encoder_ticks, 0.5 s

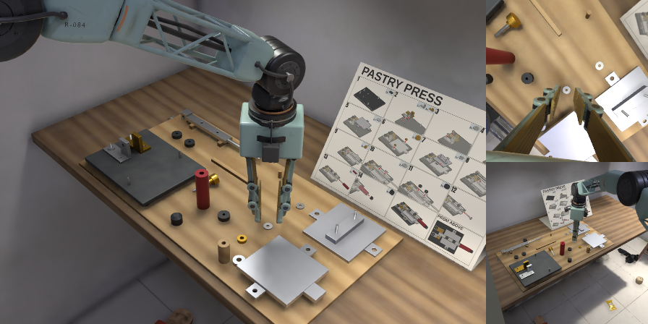R joints 15 67 52 0 60 -57, 1040 -279 60, 0 -1 -100, 66 -75 0, 33. Torso joints 153. Base. Camera 382 -864 844, 56 57 -60, 71 -70 0
2223,2813,2644,2044,2733,1405,33,153,0,0,2048

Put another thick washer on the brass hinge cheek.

2222,2824,2648,2044,2719,1405,33,153,0,0,2048
